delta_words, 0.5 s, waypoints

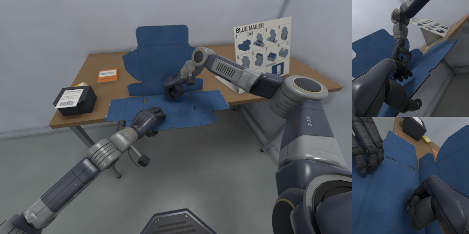R -17 425 505, -2 100 1, -97 -2 24, 0, tips 21 44 81, 18 45 123, 6 44 74, -10 40 66, -22 39 60. L -70 438 358, 34 77 55, -40 64 -65, 58, tips 16 -10 124, 21 -83 126, 4 -83 125, -12 -84 121, -28 -85 109. Base. Head -8 48. Camera 1240, 0 74 67, 100 0 0

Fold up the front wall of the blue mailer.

R right 3 down 15 near 1 tipnear 1 tipright 1t500500500i498511503m500500500r500500500l500500500 L left 2 up 63 away 14 tipnear 1 close 3t499498500i500500500m500501500r500500500 B500500500 E501500
